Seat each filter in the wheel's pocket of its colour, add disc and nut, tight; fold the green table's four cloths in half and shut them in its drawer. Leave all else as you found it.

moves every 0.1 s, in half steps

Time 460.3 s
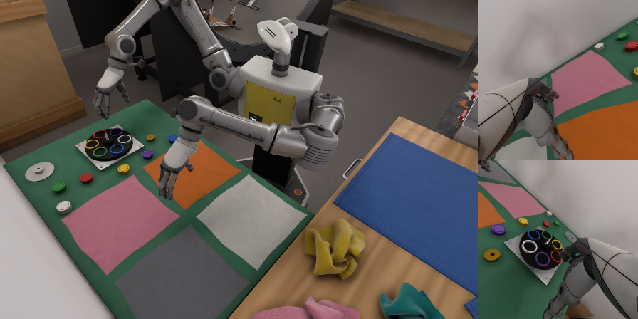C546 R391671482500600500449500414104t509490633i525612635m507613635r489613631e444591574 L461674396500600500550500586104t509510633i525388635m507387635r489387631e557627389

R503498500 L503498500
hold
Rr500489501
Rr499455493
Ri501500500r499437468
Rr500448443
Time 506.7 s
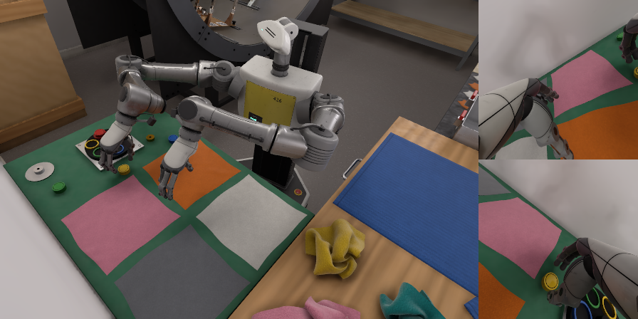C546 R410684421500600500434500425051t513517634i526585636m507585636r489544571e397653523 L461674396500600500550500586104t509510633i525388635m507387635r489387631e557627389

hold
R503500500
R503506500
R501512501
R503516503
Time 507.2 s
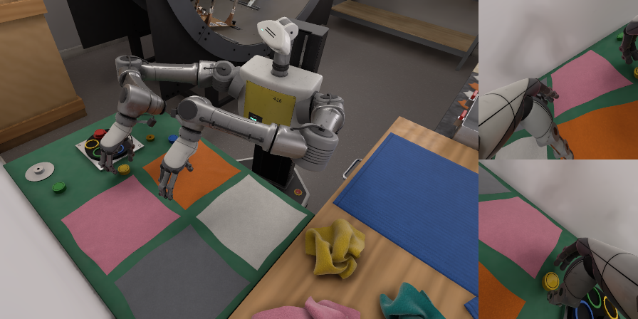C546 R410685421500600500434500425051t513517634i526585636m507585636r489544571e397653523 L461674396500600500550500586104t509510633i525388635m507387635r489387631e557627389

R503518503
R501518501
R503514500e499506501
R503510500e500498500
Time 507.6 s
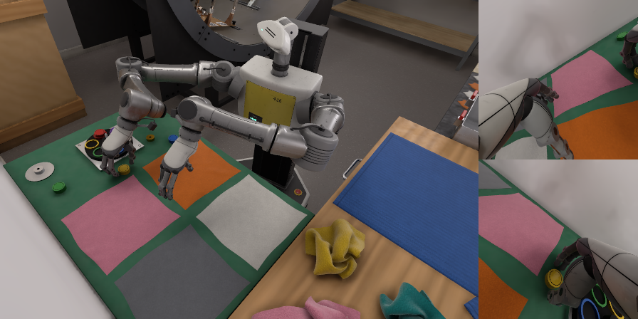C546 R410689421500600500434500425051t513517634i526585636m507585636r489544571e397655524 L461674396500600500550500586104t509510633i525388635m507387635r489387631e557627389

Re501498496
hold
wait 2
Rt501504500i500496499m500496499
Rt501505500i500494499m500494499
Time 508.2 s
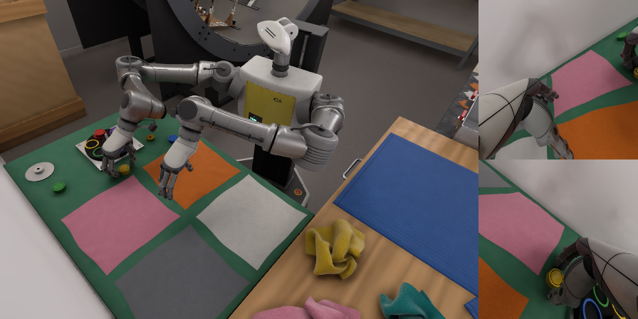C546 R410690421500600500434500425050t513518634i526584636m507584635r489544571e397655524 L461674396500600500550500586104t509510633i525388635m507387635r489387631e557627389

Rt501505500i500495500m500495500
Rt501504500i500496500m500496500
Rt501503500i500496500m500496500
Rt501503500i500495500m500495500
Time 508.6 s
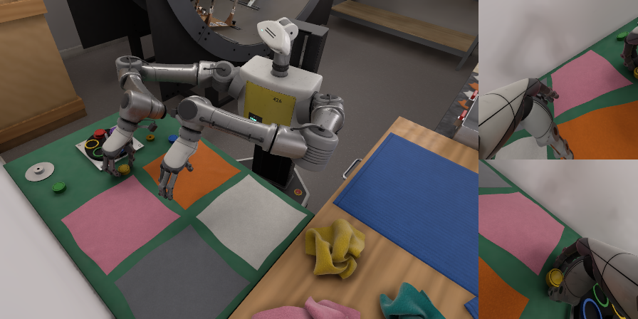C546 R410690421500600500434500425037t514524634i526577635m507578635r489544571e397655524 L461674396500600500550500586104t509510633i525388635m507387635r489387631e557627389

Rt501503500i500496500m500495500
Rt501504500i500496500m500496500
Rt500499500i500495500m500501500
Rt500502500i499499500m500499500
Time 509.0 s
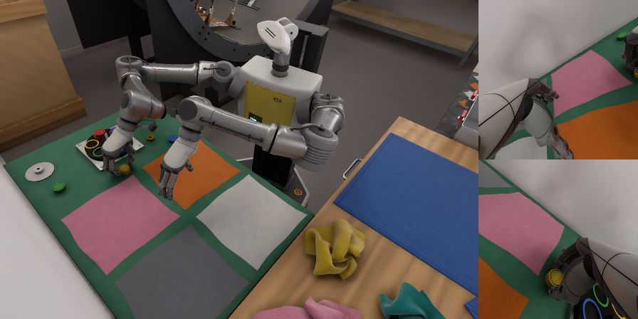C546 R410690421500600500434500425033t514525634i526573636m507574635r489544571e397655524 L461674396500600500550500586104t509510633i525388635m507387635r489387631e557627389

Rt501509498i499497499m500495498r500500498
Rt501514497i499496498m500494498r500500497
Rt501511498i499496499m500496499r500500497
Rt501511498i499495499m500495499r500500497
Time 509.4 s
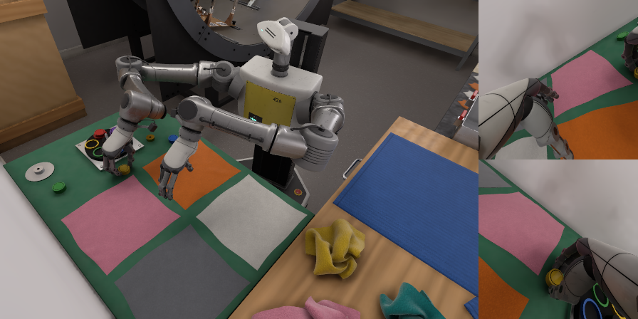C546 R410690421500600500434500425031t515526634i526573635m507574635r489544569e397655524 L461674396500600500550500586104t509510633i525388635m507387635r489387631e557627389

Rt500511498r500500497
Rt500510498m500494498r500500497
Rt500510498r500500497
R501492501t500510498r500501497
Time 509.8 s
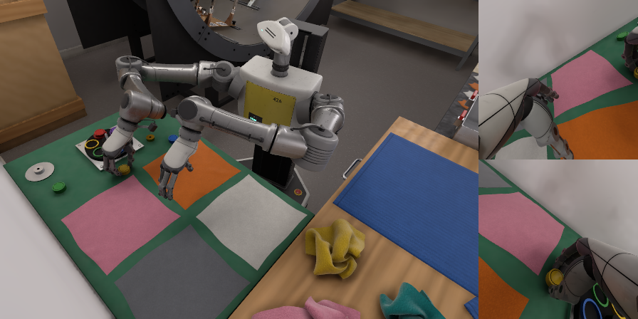C546 R410690421500600500434500425030t515527634i525573635m507574635r489544565e397655524 L461674396500600500550500586104t509510633i525388635m506387635r489387631e557627389

R501484501t500510498r500501497
R503466503t500511498r500501497
R504448501t500511497
R499432504t500512497r500501498
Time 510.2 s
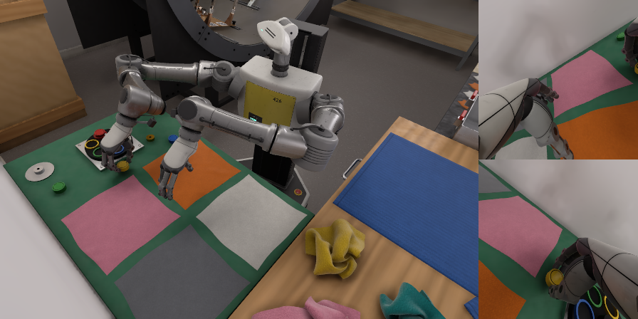C546 R410686421500600500434500425030t515527634i525573635m507573635r489545561e397652524 L461674396500600500550500586104t509510633i525388635m507387635r489387631e557627389

R489420509t500512497r499502499
R472428523t500512497i500494498
R450454538t500512497m500494498
R435478548t500513497
